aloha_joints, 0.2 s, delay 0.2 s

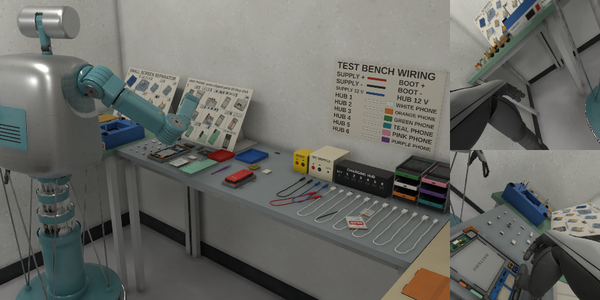R joints 36 44 -25 92 80 -79 -52, 476 -268 846, -4 -1 -100, 31 95 -2, 3, tips 17 34 106, 19 60 108, 7 44 74. L joints -66 -9 23 128 60 -29 -56, 80 305 720, 0 0 -100, -100 -1 0, 96, tips 15 12 123, 21 -106 124, 4 -106 125. Torso joints 297. Base. Camera -1157 -1361 1543, 83 42 -36, 45 -89 -1
[-1.154, -0.163, 0.407, 2.240, 1.040, -0.505, -0.973, 1.00, 0.015, 0.012, 0.123, 0.021, -0.106, 0.124, 0.004, -0.106, 0.125, 0.624, 0.773, -0.443, 1.602, 1.389, -1.384, -0.902, 0.03, 0.017, 0.034, 0.106, 0.019, 0.060, 0.108, 0.007, 0.044, 0.074, 0.297, 0.000, 0.000, 0.000]

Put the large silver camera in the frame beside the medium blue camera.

[-1.154, -0.163, 0.407, 2.240, 1.040, -0.505, -0.973, 1.00, 0.015, 0.012, 0.123, 0.021, -0.106, 0.124, 0.004, -0.106, 0.125, 0.605, 0.753, -0.462, 1.679, 1.347, -1.362, -0.822, 0.09, 0.017, 0.030, 0.106, 0.018, 0.063, 0.108, 0.007, 0.044, 0.073, 0.297, 0.000, 0.000, 0.000]
